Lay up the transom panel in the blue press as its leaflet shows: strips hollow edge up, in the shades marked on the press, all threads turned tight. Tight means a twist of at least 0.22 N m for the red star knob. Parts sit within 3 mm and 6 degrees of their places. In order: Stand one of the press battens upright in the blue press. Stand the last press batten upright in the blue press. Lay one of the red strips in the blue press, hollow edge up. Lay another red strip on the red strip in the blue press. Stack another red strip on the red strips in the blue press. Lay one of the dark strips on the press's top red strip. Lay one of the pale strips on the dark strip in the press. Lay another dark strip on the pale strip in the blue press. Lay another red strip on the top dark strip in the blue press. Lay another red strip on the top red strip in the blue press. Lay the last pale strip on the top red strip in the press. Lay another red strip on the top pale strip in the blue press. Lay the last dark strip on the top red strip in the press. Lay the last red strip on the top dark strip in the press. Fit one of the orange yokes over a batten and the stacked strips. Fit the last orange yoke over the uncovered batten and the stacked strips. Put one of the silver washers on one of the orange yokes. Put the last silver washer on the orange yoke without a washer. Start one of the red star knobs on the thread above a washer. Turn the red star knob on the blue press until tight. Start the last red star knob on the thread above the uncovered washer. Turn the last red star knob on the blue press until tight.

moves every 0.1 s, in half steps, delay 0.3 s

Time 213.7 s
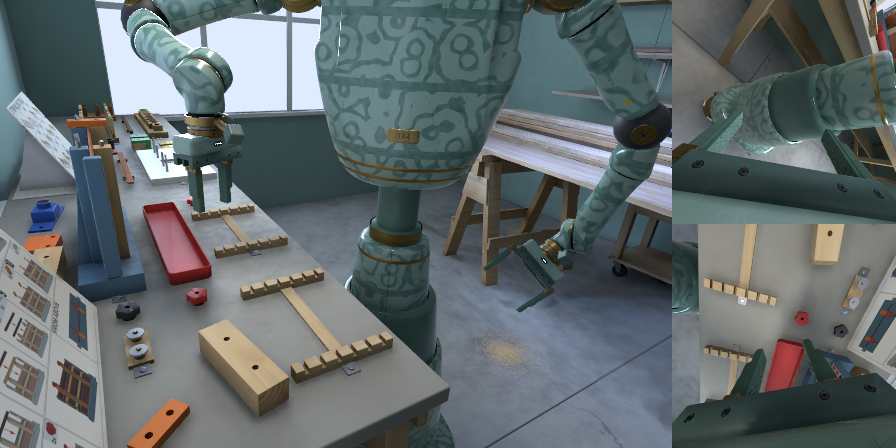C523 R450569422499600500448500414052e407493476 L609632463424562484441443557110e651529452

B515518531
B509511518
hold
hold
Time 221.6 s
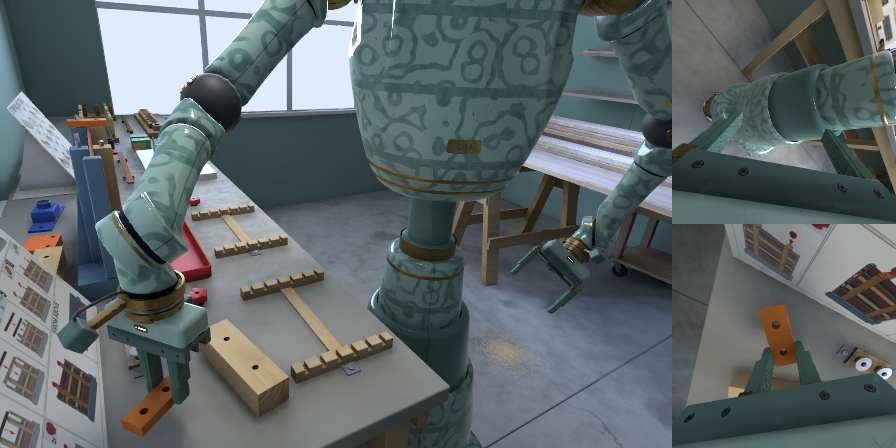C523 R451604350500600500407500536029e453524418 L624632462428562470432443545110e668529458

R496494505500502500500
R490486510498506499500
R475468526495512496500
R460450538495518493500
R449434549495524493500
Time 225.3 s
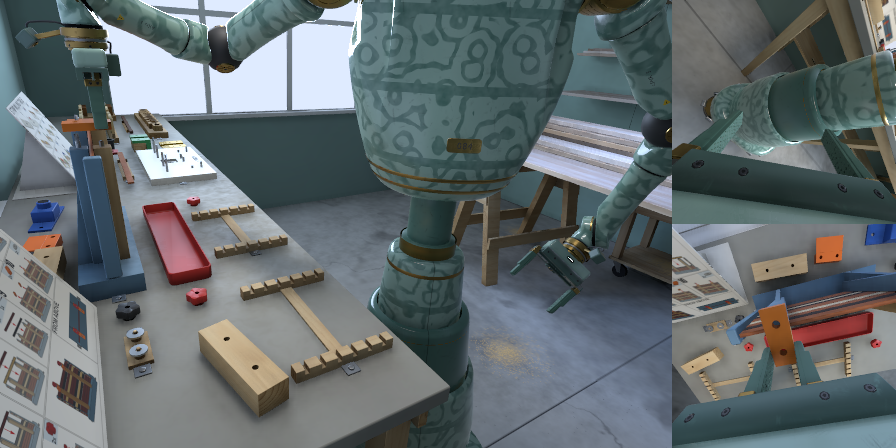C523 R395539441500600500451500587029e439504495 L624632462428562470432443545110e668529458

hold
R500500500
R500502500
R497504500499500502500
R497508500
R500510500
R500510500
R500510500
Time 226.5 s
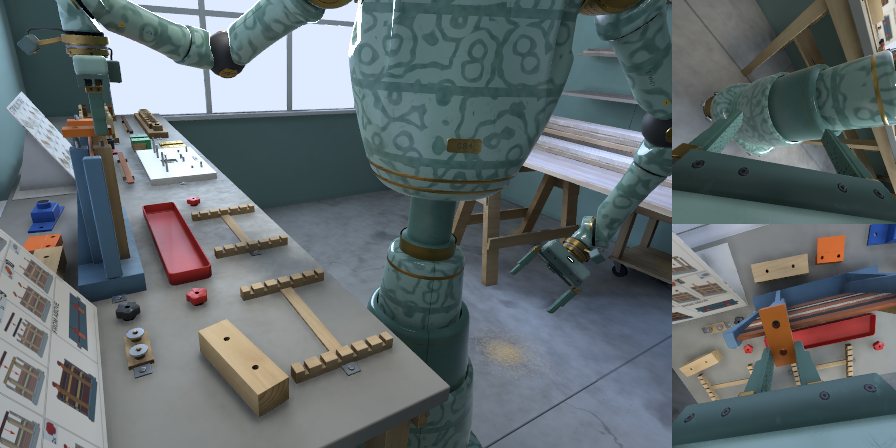C523 R395541441499600500451500587029e441507494 L624632462428562470432443546110e668529458

R500510500
R500512500
R500512500
R500510500
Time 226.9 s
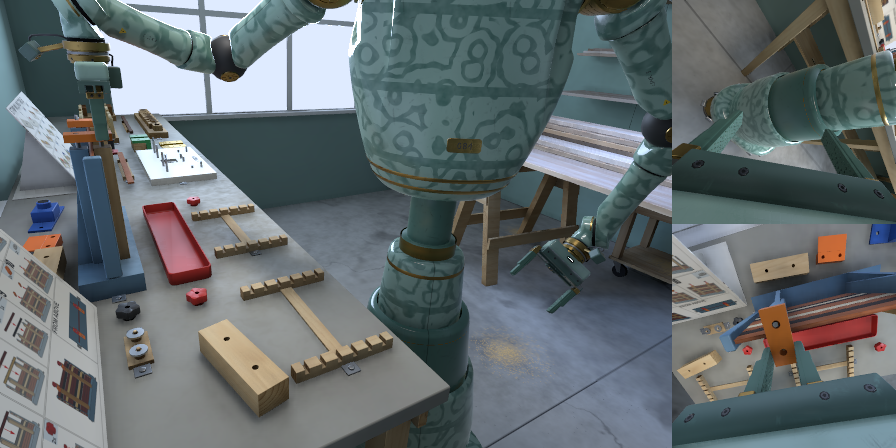C523 R395544441499600500451500587029e442509493 L624632462428562470432443546110e668529458

R500506500
hold
hold
R500504500500500500513
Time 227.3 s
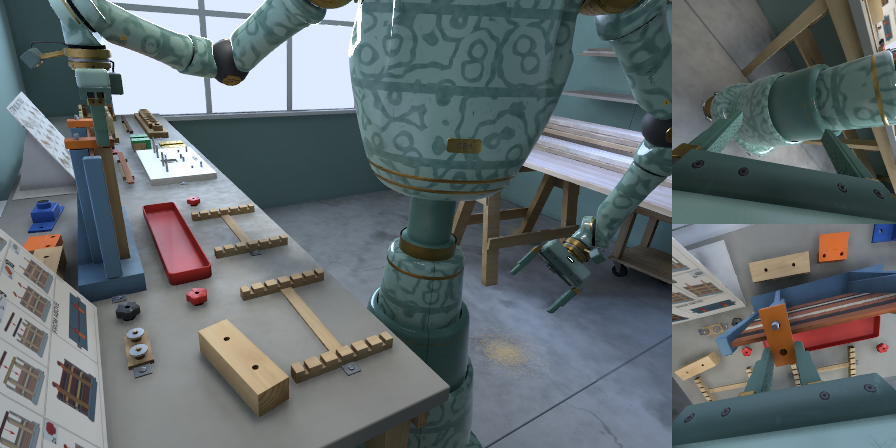C523 R395546441499600500451500587029e443511493 L624632462428562470432443546110e668529458

hold
hold
hold
hold
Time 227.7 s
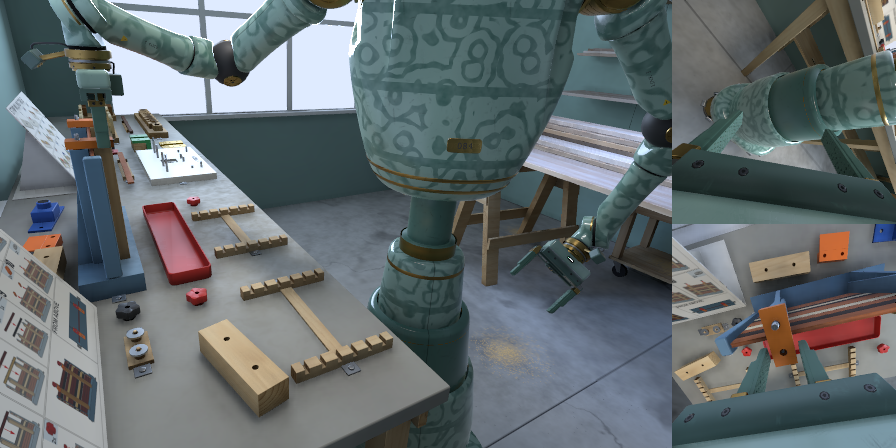C523 R395547441499600499451500587042e443511493 L624632462428562470432443546110e668529458

hold
R500494500
R500486500
R501468498
R505454491500498500506
R513454470500492500500
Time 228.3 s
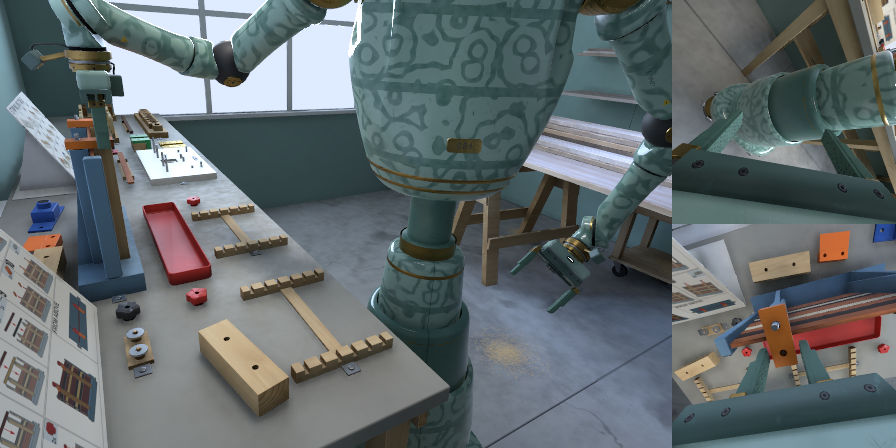C523 R395547441499600499451500587042e443511493 L624632462428562470432443545110e668529458

R525462446500486500500
R536474422502480501500e465474470
R546484406502474501500e462480455
R548496403502472501500e464486446
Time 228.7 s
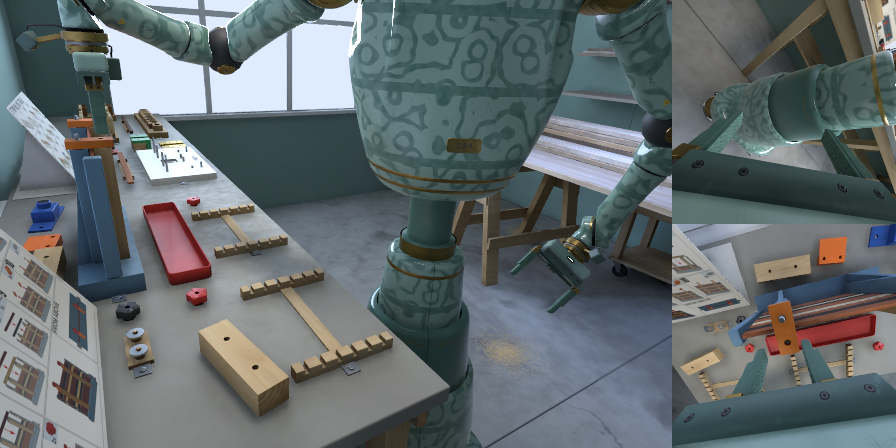C523 R396539438499600499449500586048e439504494 L624632462428562470432443546110e668529458

R546508409499474502500e472496445
R538538423498474503500
R529568437495474503500
R525588446493476502500
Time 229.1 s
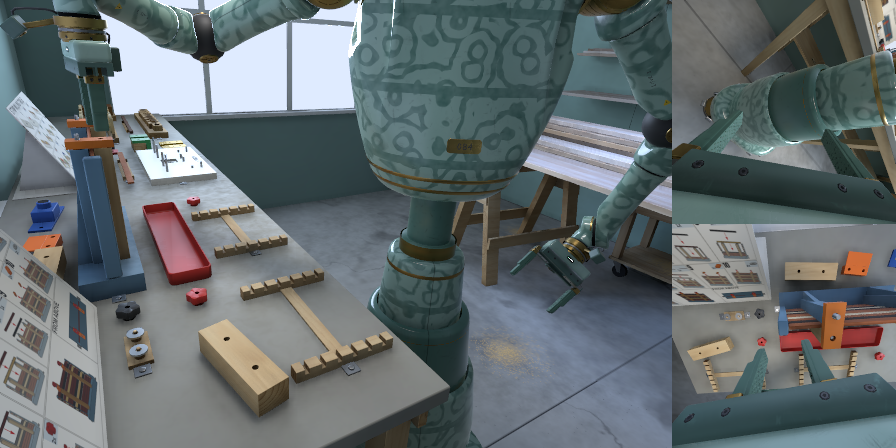C523 R405535420497600501435498576048e431499486 L624632462428562470432443546110e668529458

R524598450493476502500e535576469
R523602452492476504500e543582468
R525602451493474502500e546576467
R526604454497468500500e541564464
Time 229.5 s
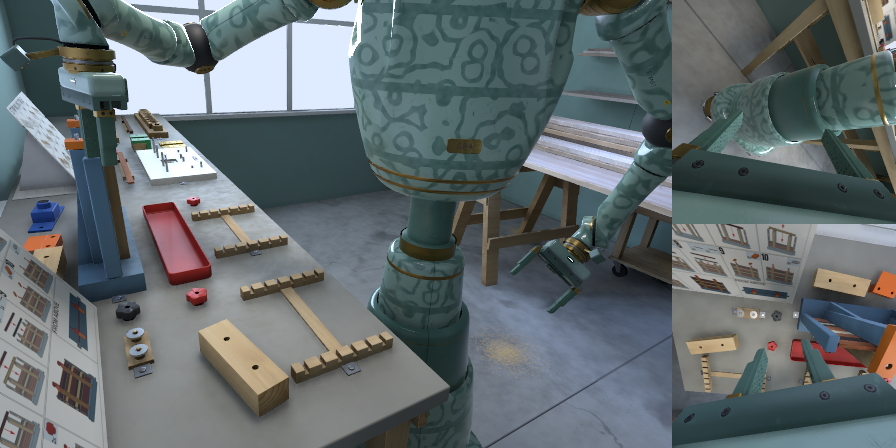C523 R412548406495600498422497563048e431506477 L624632462428562470432443546110e668529458

R526604457500462500500e536552460
R525606461504456498500e533544455
R525604461505452497500e528536448
R524596466505454497500e524530447
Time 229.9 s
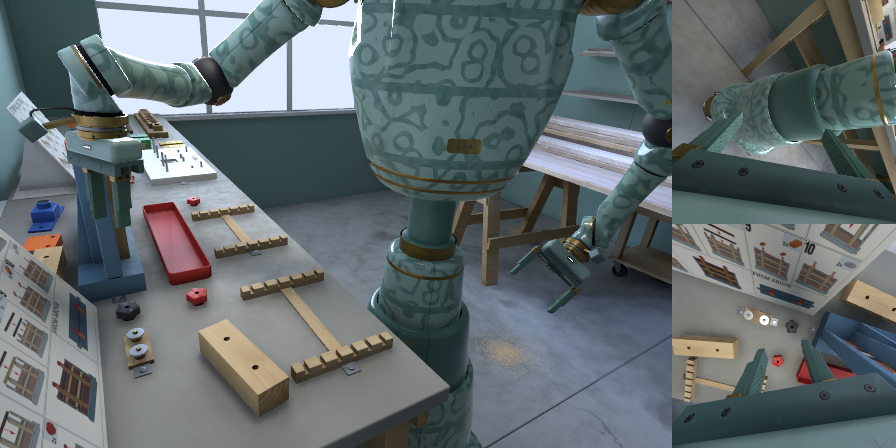C523 R417569396495600495412498547048e439520469 L624632462428562470432443546110e668529458

R522586472505458497500e521524450
R516560480504470498500
R509532489503484500500
R504514495
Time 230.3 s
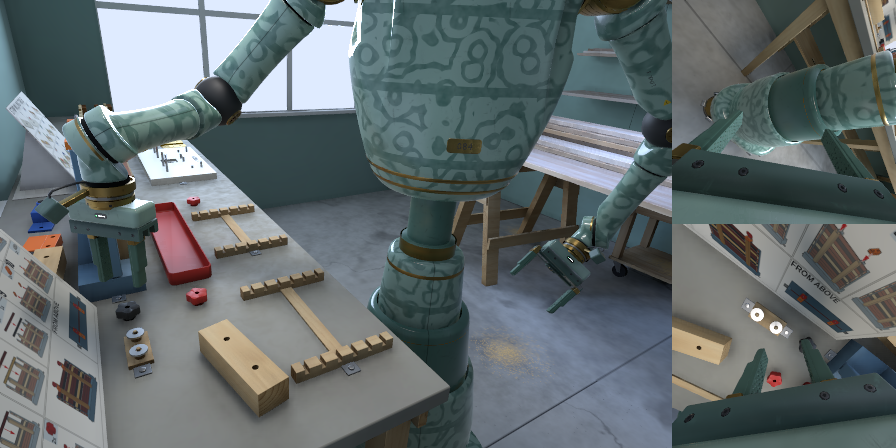C523 R422590389499600498401499516048e445528459 L624632462428562470432443545110e668529458

hold
hold
hold
hold
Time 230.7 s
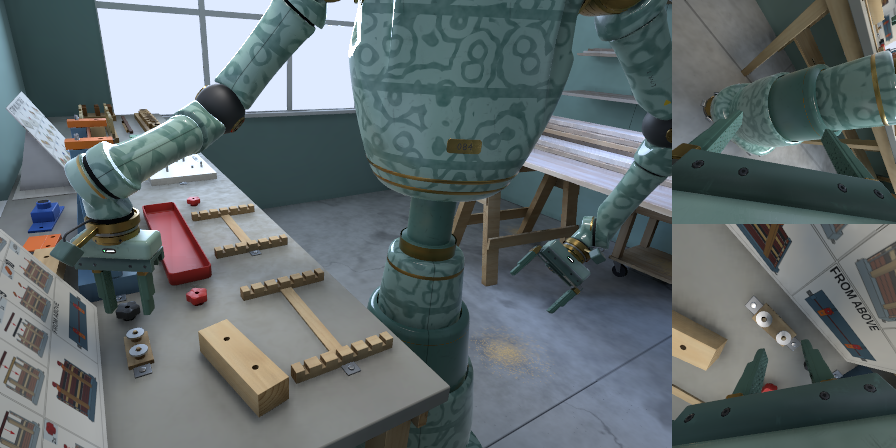C523 R424599386500600501400500502048e447530453 L624632462428562470432443545110e668529458

R500502500500500500492
R500506500
R500514500
R500522500
R502528501499502502500
R502530501
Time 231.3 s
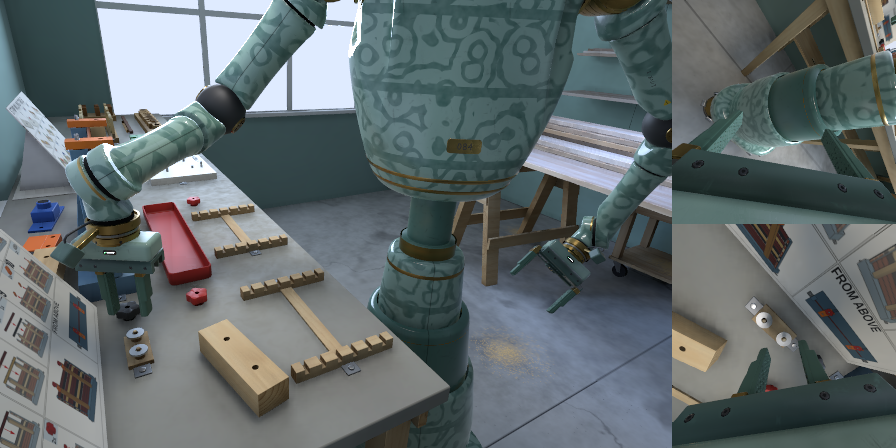C523 R424599386500600500400500502040e447530453 L624632462428562470432443545110e668529458

R500532500
R498530499
R500522500
R502514501
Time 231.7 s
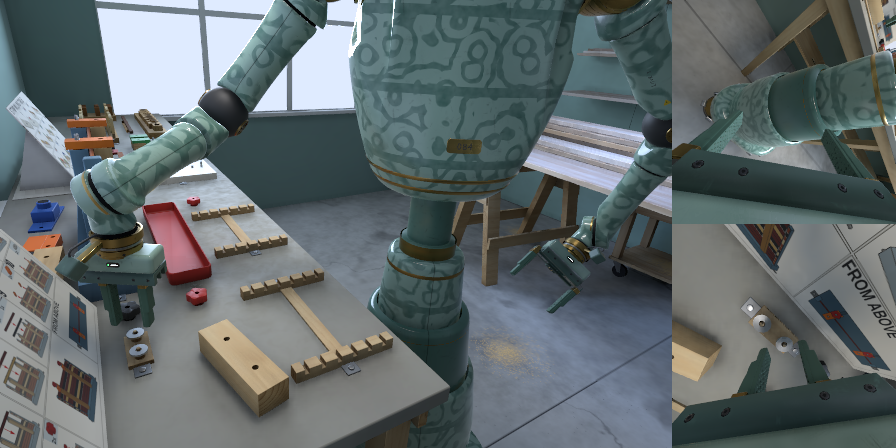C523 R424605386500600500400500502040e449531451 L624632462428562470432443545110e668529458

hold
hold
hold
R500500500498500499460
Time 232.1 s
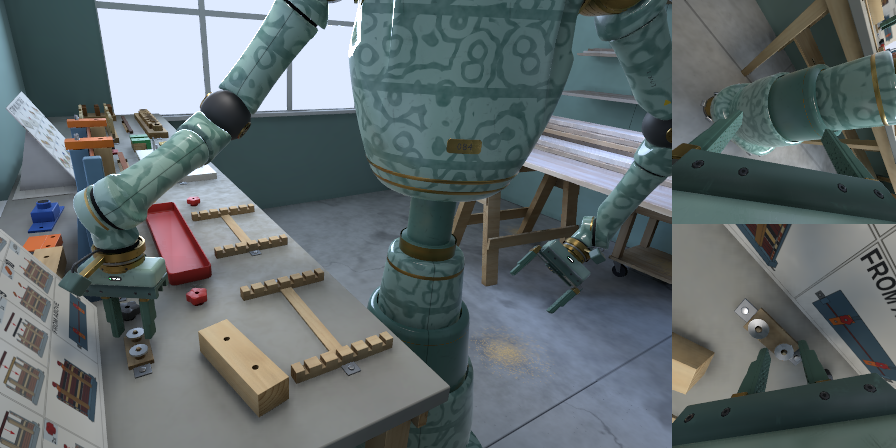C523 R424610385500600500400500502040e450532449 L624632462428562470432443545110e668529458

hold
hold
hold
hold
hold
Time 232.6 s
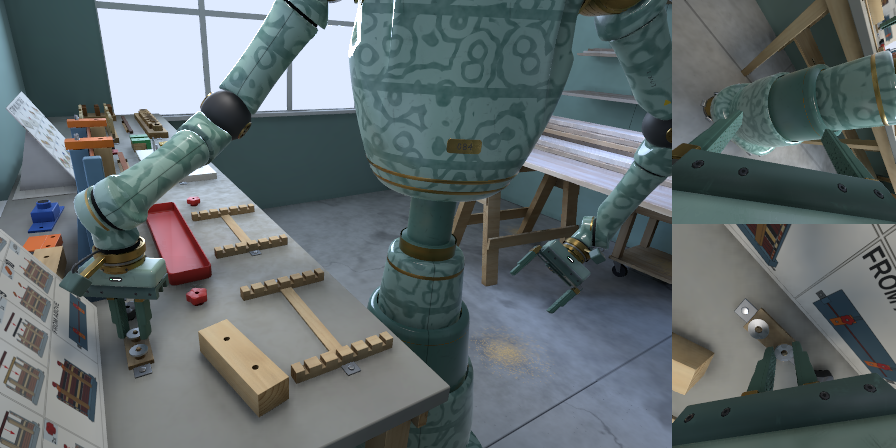C523 R424610385500600499400500502024e450532450 L624632462428562470432443546110e668529458

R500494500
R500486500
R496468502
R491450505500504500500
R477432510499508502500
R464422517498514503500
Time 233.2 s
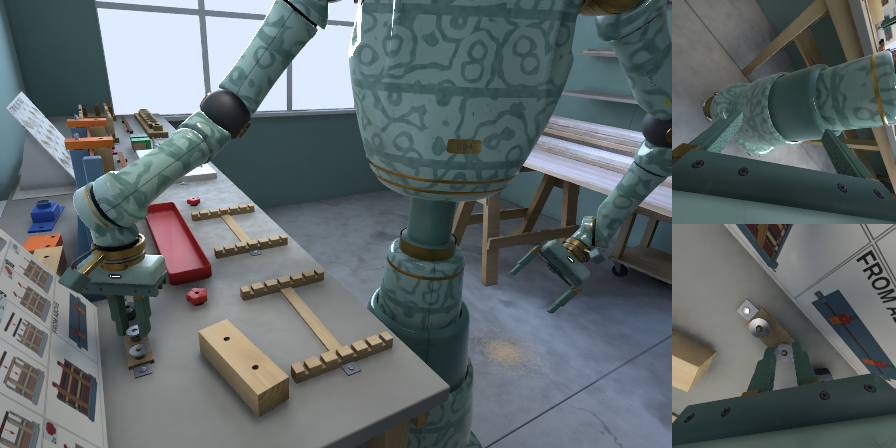C523 R424608385500600499400500502024e450532450 L624632462428562470432443545110e668529458

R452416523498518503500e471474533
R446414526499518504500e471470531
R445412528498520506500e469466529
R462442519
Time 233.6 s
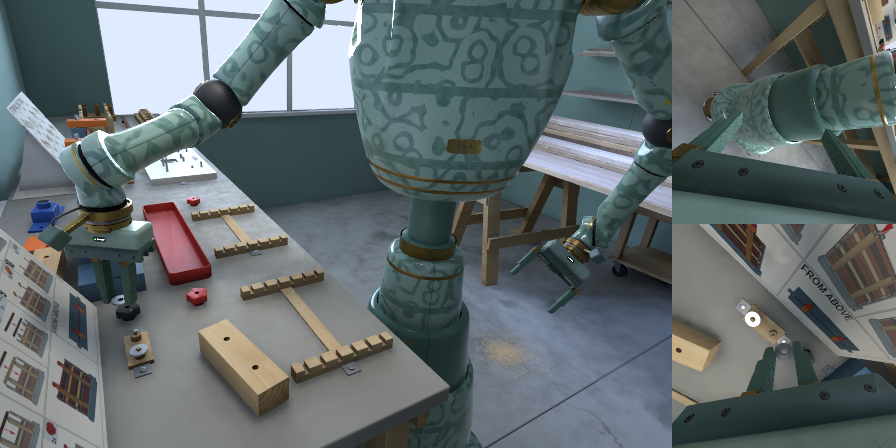C523 R418594388498600498400498510016e445528456 L624632462428562470432443546110e668529458

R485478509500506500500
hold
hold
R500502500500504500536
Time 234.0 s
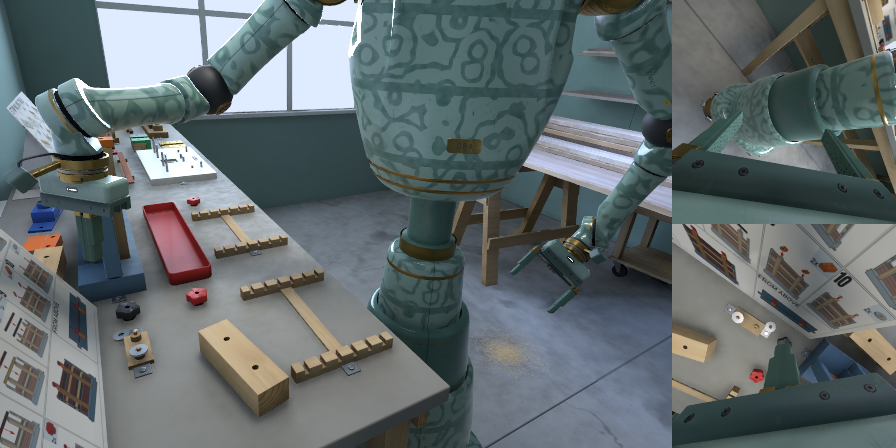C523 R409579393495600496402495520000e439522462 L624632462428562470432443546110e668529458

R503506500501512498500
R504518498502526494500
R505528497503540492500
R505536497503552492500
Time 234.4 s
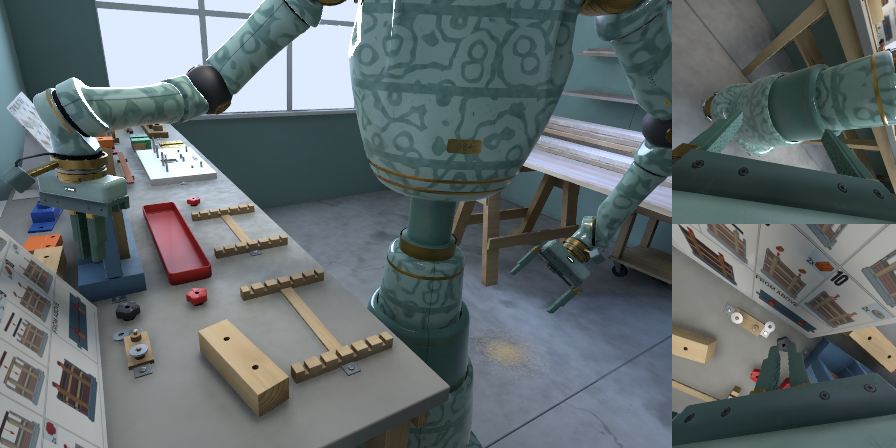C523 R409580393495600497403496523027e439522462 L624632462428562470432443546110e668529458

R505538497505558491500
R507540495505560491500
R508540496506560492500
R508540496506558492500
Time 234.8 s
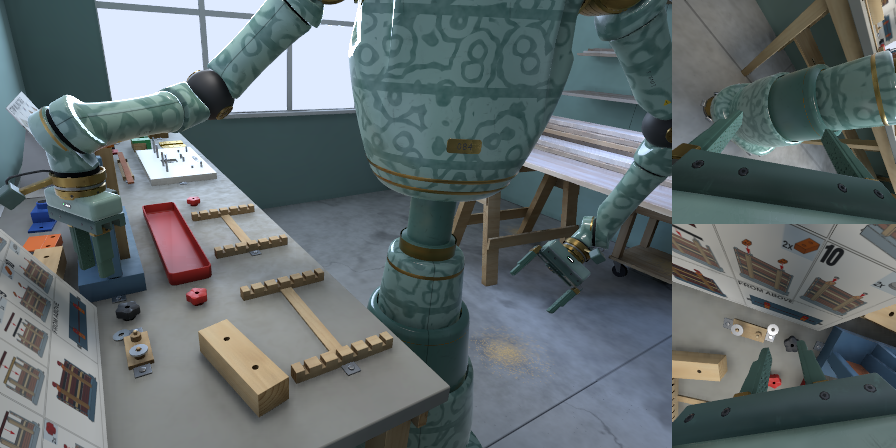C523 R410586392500600500414500552036e441524458 L624632462428562470432443545110e668529458

R507538495505558491500
R507538495505558491500
R508540493505560491500
R508538493505554491500
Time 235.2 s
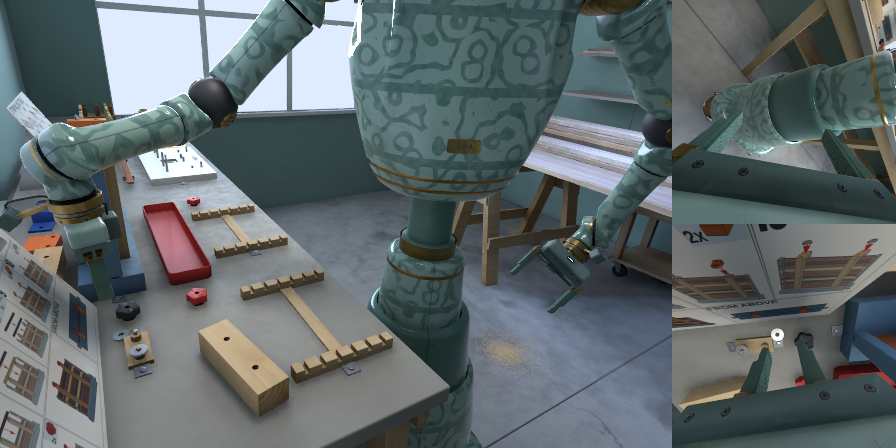C523 R412595391507600503445501583036e444527452 L624632462428562470432443545110e668529458

R507532495503548492500
R504520495502534497500
R501510498501518498500
R500504500
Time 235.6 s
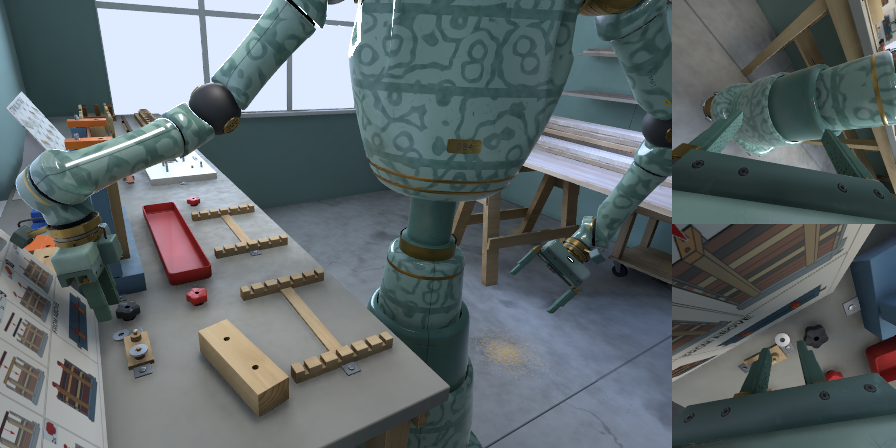C523 R413603390516599502483501599036e446529445 L624632462428562470432443545110e668529458

hold
R500500500500500500500
hold
hold
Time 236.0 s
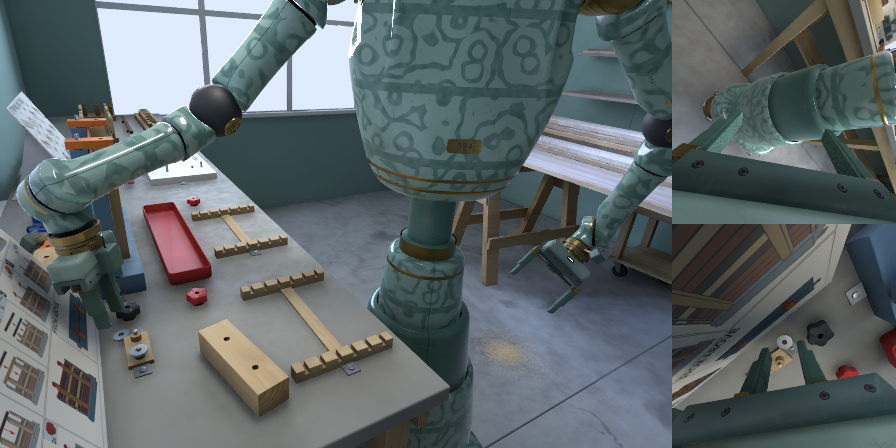C523 R414605389517598501496500600036e447529443 L624632462428562470432443545110e668529458

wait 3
R500502500500498503500
R502506501499496504500
R503508500499494504500
R503510500499494504500
R503510500499494504500
R503510500501494506500
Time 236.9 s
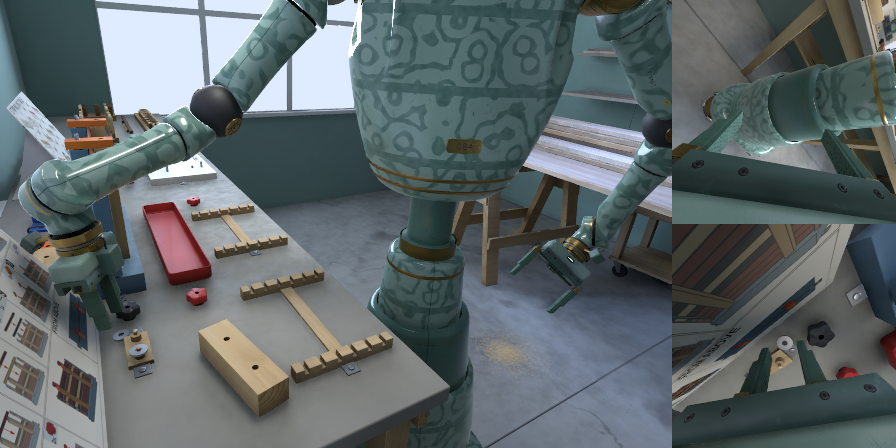C523 R414606389516599501494500600036e448530443 L624632462428562470432443545110e668529458

R501510498501494506500
R501510498499494504500
R503510500
R502510501
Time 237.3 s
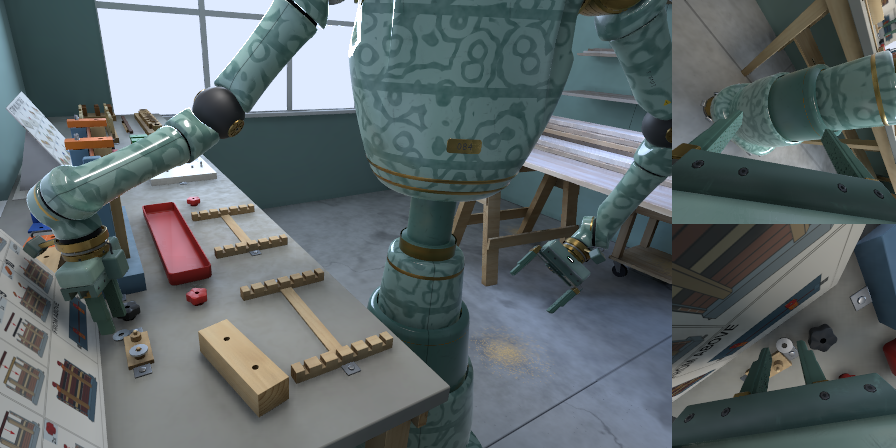C523 R414608389512599501490500599036e448530444 L624632462428562470432443545110e668529458

R502510501
R503512500
R502512501
R500510500
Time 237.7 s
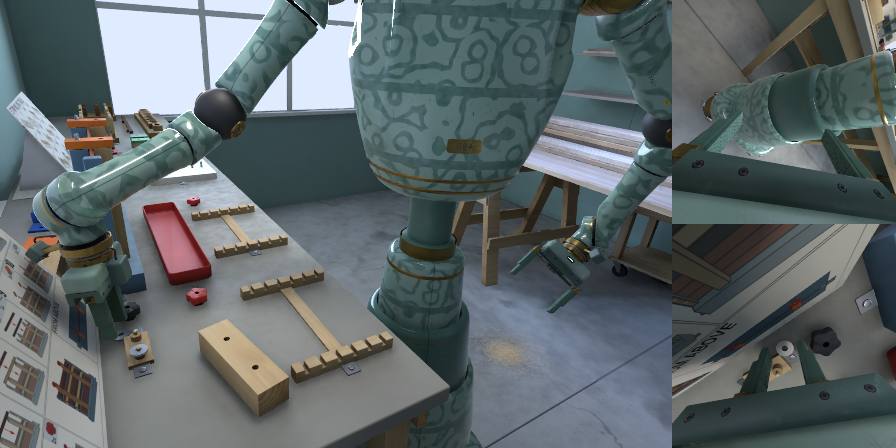C523 R414610389511599501487500599036e449531443 L624632462428562470432443546110e668529458

R500506500
R500504500
R500504500
R500504500
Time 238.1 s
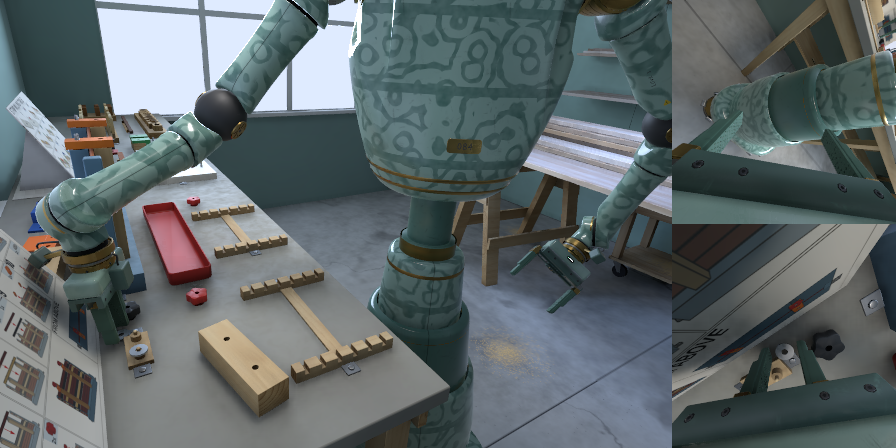C523 R415613389511599501487500599036e450531442 L624632462428562470432443545110e668529458

hold
R500502500
hold
R500502500
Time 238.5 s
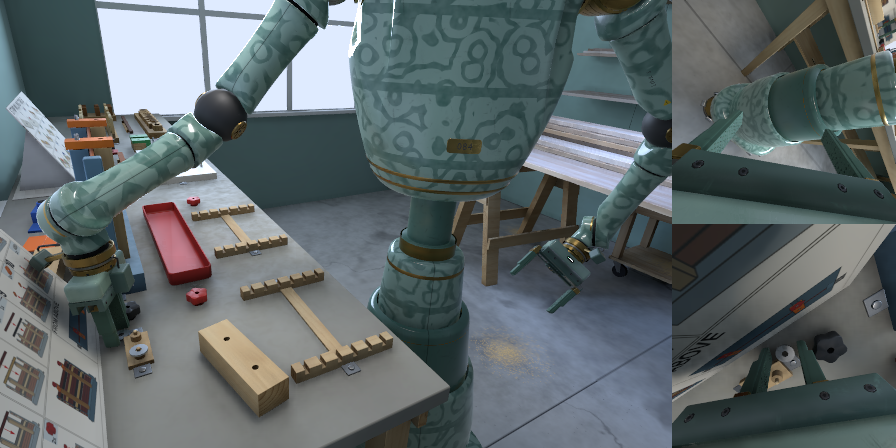C523 R415614389511599501487500599036e450531441 L624632462428562470432443545110e668529458

R500500500
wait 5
R500500500500500500464
hold
hold
hold
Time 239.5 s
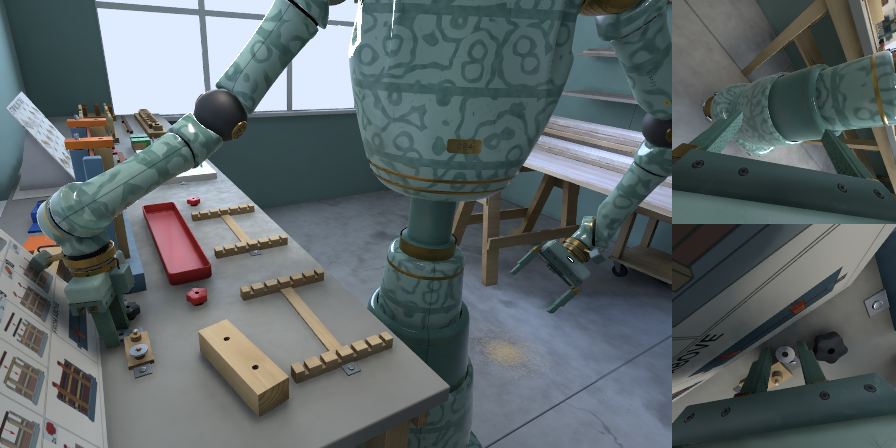C523 R415614389511599501487500599036e450531441 L624632462428562470432443546110e668529458

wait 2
R501494498
R501486498
R500468500
R499450502500498500500
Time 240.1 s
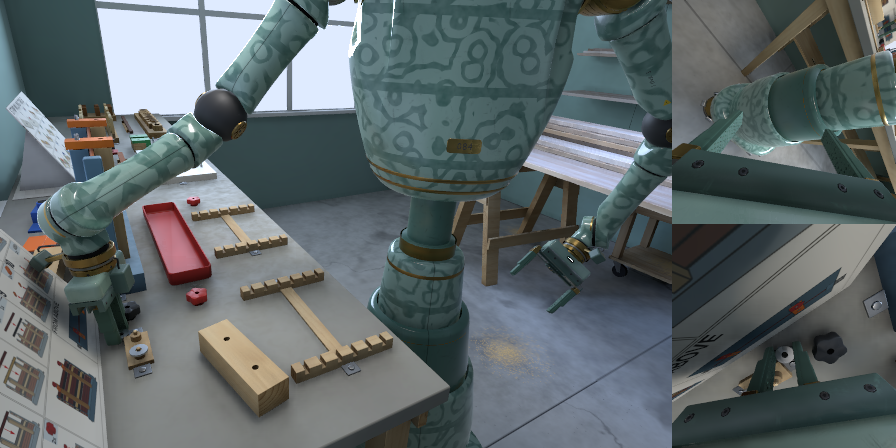C523 R415614389510599501487500599024e450531441 L624632462428562470432443546110e668529458

R495432506502498501500
R490420510502498501500
R483408515502496504500
R480400520502494504500
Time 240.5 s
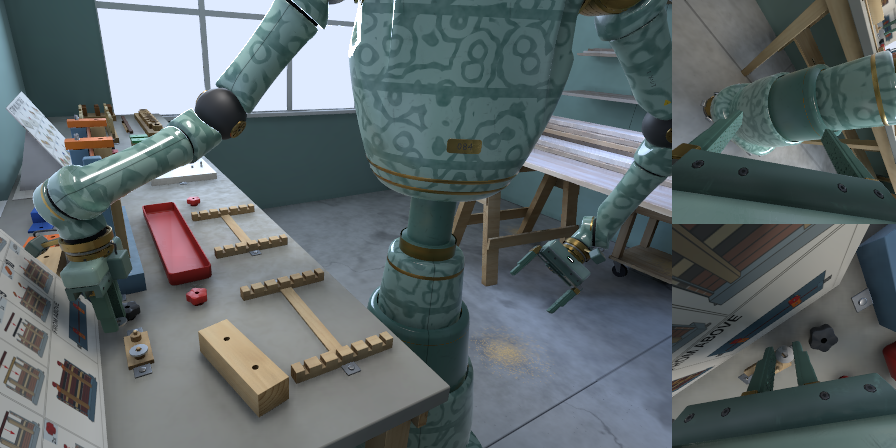C523 R415606389510600501487500599024e449531445 L624632462428562470432443545110e668529458

R476398521503492502500
R476396521505492504500
R476394521503492505500
R476394521503492505500
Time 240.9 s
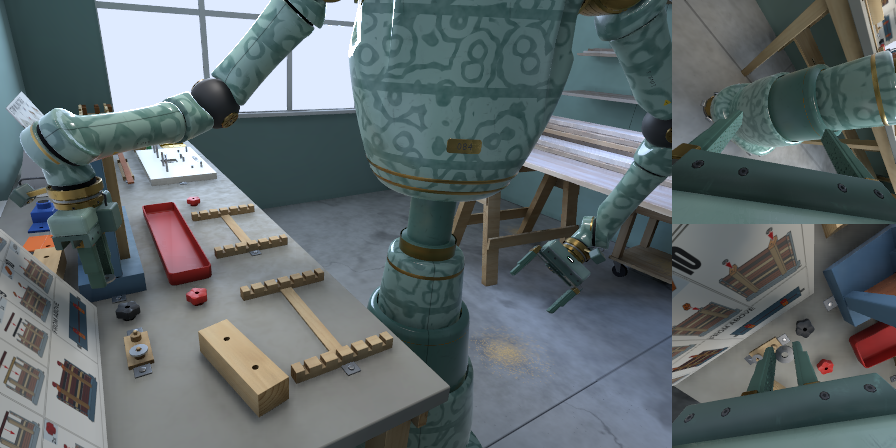C523 R411586392506600502483499599024e444528454 L624632462428562470432443545110e668529458

R474392523505492504500e458444521
R474394523503492502500
R469402529502492501500
R466408540500492500500
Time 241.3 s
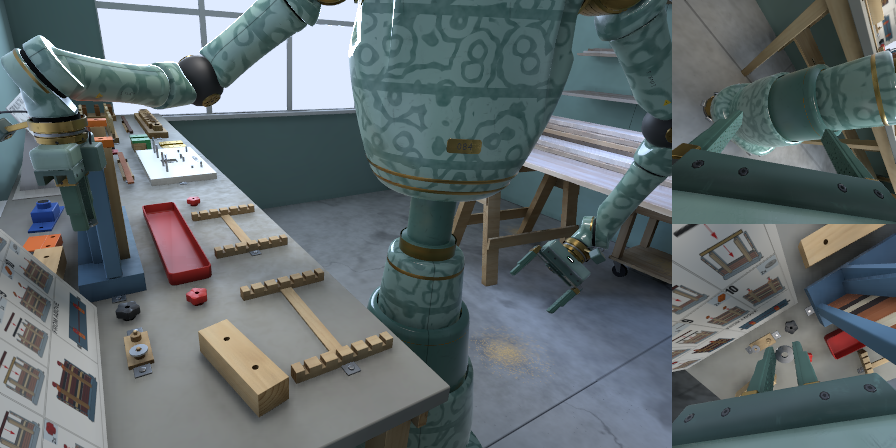C523 R406564397502600504478496597024e436518460 L624632462428562470432443546110e668529458

R459416552498490499500
R455422561498490496500
R452426564497488495500e486448540
R454434565497488495500e489450540
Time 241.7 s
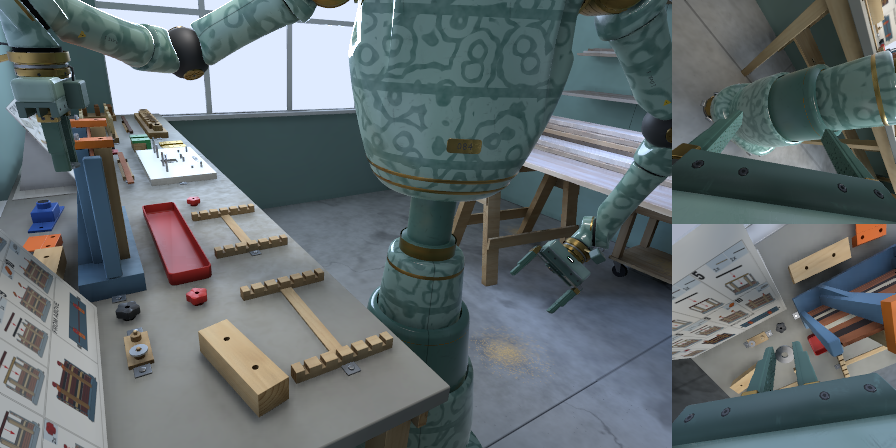C523 R400544404500600504472496596024e428506466 L624632462428562470432443545110e668529458

R460454570497486498500e499470540
R467480578498484499500e511490544
R477514581500484503500
R485540574499484507500
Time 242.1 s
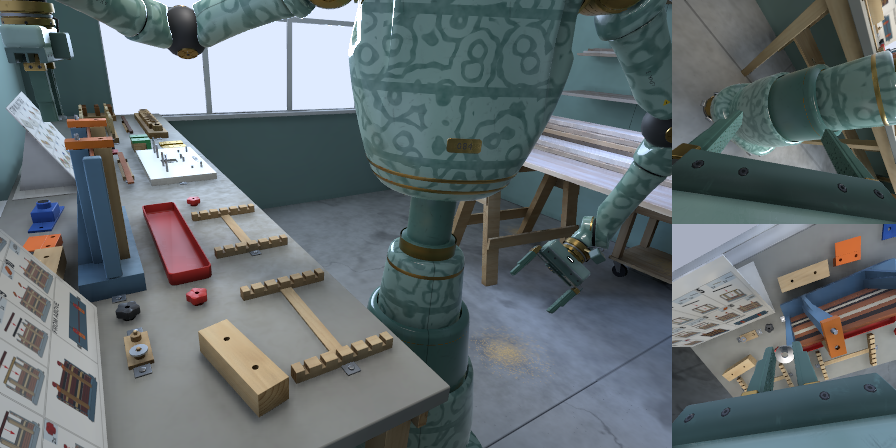C523 R390530417504600501463501593024e426497474 L624632462428562470432443545110e668529458

R494548553499488507500e532542530
R497542530502492504500
R497526513
R500514503
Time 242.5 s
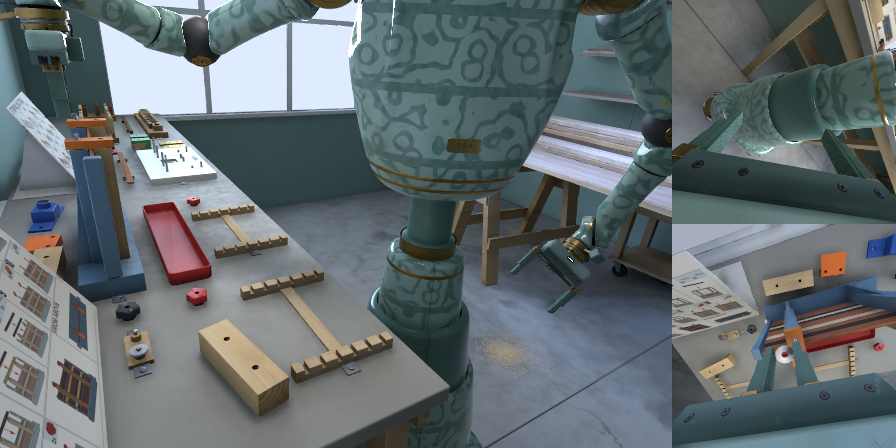C523 R386534433501600499453501588024e431501483 L624632462428562470432443546110e668529458

hold
R500500500
hold
hold
